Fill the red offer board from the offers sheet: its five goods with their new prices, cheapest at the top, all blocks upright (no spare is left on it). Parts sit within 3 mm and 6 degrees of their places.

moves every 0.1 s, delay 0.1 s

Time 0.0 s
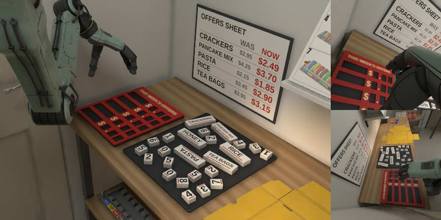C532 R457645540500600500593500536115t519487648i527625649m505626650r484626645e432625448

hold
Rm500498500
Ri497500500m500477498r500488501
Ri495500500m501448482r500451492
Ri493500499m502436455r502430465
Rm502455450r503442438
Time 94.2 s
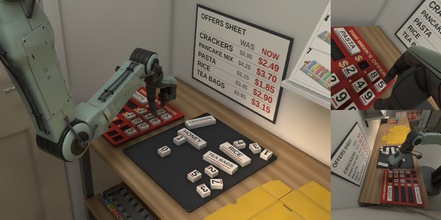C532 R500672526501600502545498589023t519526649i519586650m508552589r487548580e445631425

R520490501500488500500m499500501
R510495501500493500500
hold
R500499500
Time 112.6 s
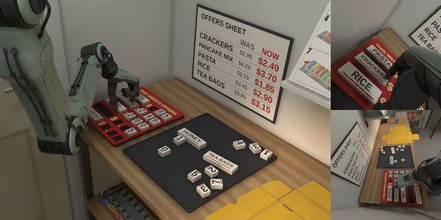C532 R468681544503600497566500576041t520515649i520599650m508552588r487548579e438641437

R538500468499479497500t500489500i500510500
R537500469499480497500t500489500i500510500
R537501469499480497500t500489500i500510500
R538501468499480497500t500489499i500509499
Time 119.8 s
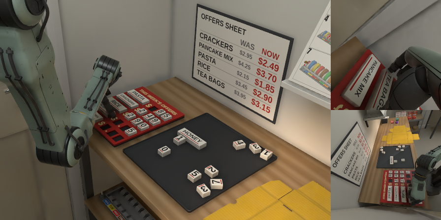C532 R446686546521596520438497578073t520493649i519620650m508552583r487549574e439643431

Rt499502500i500498500
Rt501500500i500499500
Rt500499500i500501500
Ri500501500
R500500500t500499500i500501500
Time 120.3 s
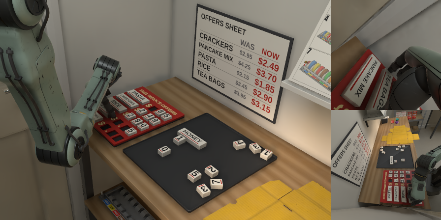C532 R446686546520596520438497578075t519492649i519621650m508552583r487549574e439643431

Ri500501500
Rt500498500i500501500
Rt500498500
hold
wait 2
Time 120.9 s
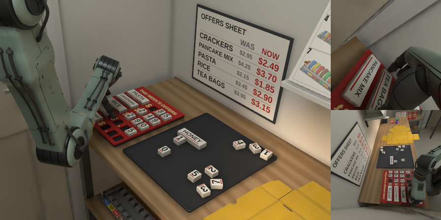C532 R446686546520596520438497578078t519489648i519622649m508552583r487549574e439643431

hold
R500496500
R500489500
R503487499500501500500t500502501i500495501m500500507r500499506
R507491496499505500500t500506501i500491501
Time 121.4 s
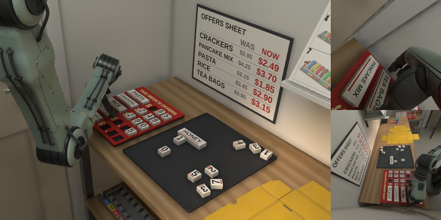C532 R446684546520596520438496578078t519490648i519622649m508552583r487549574e439643431

R515494490499512502500t500509500i500489500
R525496484498519503500t500510500i500490500r500500501
R534498479497525504500t500509500i500491500
R541499474497530505500t500509500i500490500
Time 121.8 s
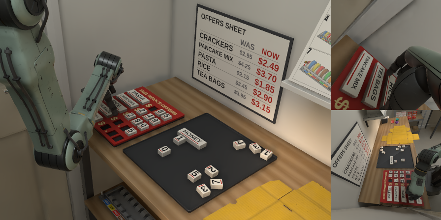C532 R453681542521597515453496588062t520500649i519609650m508552590r487548580e439644427

R544500472498532505500t500510500i500489500
R545500472498533505500t500509500i500490500
R545500472499534505500t500509500i500490500
R545500472500533505500t500509500i500490500
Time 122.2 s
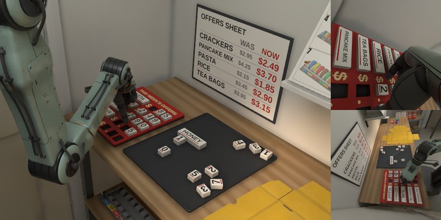C532 R471680528516599503499497600044t520511649i519596650m508552590r487548580e438645418

R546500471501533505500t500509500i500495500
R546500471501533505500t500510500i500496500
R543501473501531505500t500501499i500495499m500500499r500500499
R538502475502528504500t500501499i500494499m500500497r500500497
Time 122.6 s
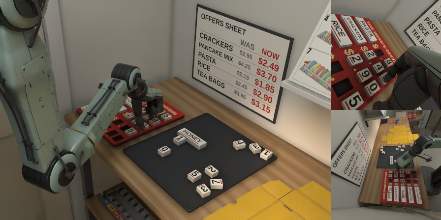C532 R491680514506600499549497587029t519522649i520588650m508552590r487548580e437646413

R530502480502522502500t500501500i500499500m499500500r499500500
R521503486501516501500t500501500i500500501r500500501
R512503492500509500500t500503500i500498500m500500499r500500499
Ri500501500m500500501r500500501
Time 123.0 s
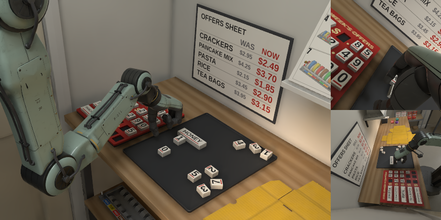C532 R504681505501600502576498565025t519524649i520585650m508552589r486548579e437646411

R501501500r500500501
hold
Rt500501500
R500499500500502500500t500503500i500496500
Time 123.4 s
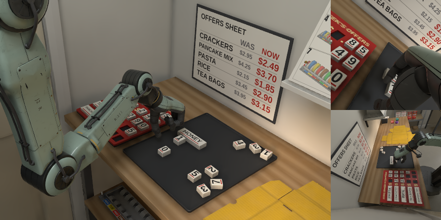C532 R505682504501600501577498563024t520526648i520586650m508552590r486548580e437646411

R501497500501506500500t500504500
R503496500502512501500t500502500i500497500m500501500r500500499
R504497500503519502500t500503499i500496499m500500497r500500497
R505499499503525502500t500501500i500499500m500501500r501500500
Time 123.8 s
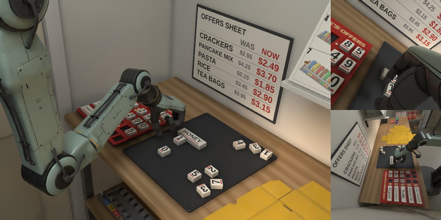C532 R505681504501600503583498555019t520529648i520582650m508552590r486548580e437646412

R506500499504530502500t500502500i500497500m500500499r501500500
R507500500505533502500i500498500m500500498r500500498
R506500500506533501500t500499500i500501500m500500501r499500501
R506500500506533500500t499500500
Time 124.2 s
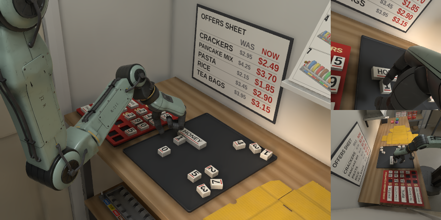C532 R508681504500600510599498514016t520531648i520580650m508552587r487548578e439645416

R506500499505533499500r500500502
R506500500505533499500
R505500500505533498500
R505501500504531498500
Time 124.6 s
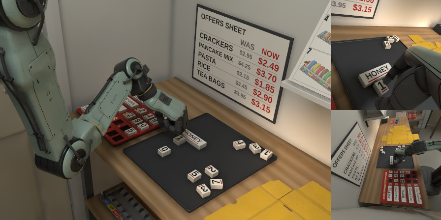C532 R511681504509598517593498463017t519531648i520582650m508552589r487548580e441644425

R504501501503528498500
R503502501502522498500
R502503501501515498500
R502502500501509499500
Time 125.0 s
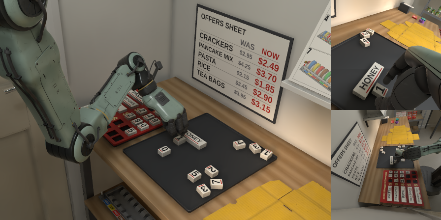C532 R513681504520596517569498428017t519531648i520582650m508552589r487548580e445641435

hold
hold
R500500500
hold
